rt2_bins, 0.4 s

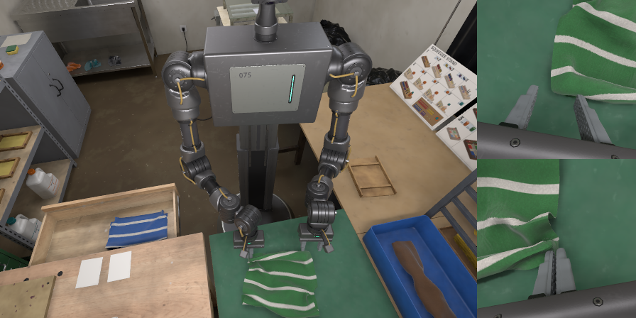R 445 -70 865, 24 0 -97, 0 -100 0, 3. L 443 161 915, 18 -1 -98, -4 -100 0, 50. Base. Camera 784 -81 1864, -63 -1 -77, 2 100 -4

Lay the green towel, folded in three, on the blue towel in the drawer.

0 128 128 128 128 128 128 242 171 130 107 128 125 143 138 128 128 128
